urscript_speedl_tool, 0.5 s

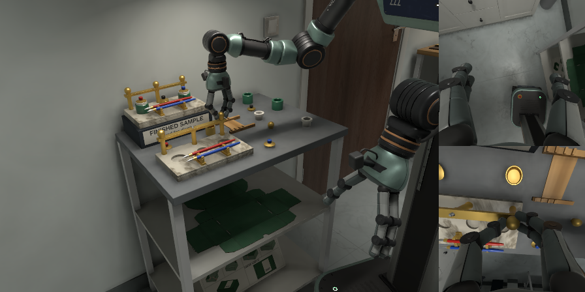R -23 432 1061, 0 100 0, 76 0 65, 13, tips 0 -16 145, 12 13 146, -12 15 146. L 218 422 482, -40 91 -12, -29 0 96, 126, tips 0 75 145, 12 -74 147, -12 -74 147. Base. Camera 534, -3 46 89, 100 6 0

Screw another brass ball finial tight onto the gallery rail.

speedl(in_tool([0.000, 0.001, 0.000, 0.00, 0.00, 0.17]), a=5) # right
rq_move(208) # right
set_thumb([0.000, -0.037, 0.011]) # right
set_index([0.000, 0.029, 0.007]) # right
set_middle([0.000, 0.032, 0.007]) # right
speedl(in_tool([0.000, 0.000, 0.000, 0.00, 0.00, 0.00]), a=5) # left
rq_move(0) # left
set_thumb([0.000, 0.000, 0.000]) # left
set_index([0.000, 0.000, 0.000]) # left
set_middle([0.000, 0.000, 0.000]) # left
set_base([0.000, 0.000, 0.000])
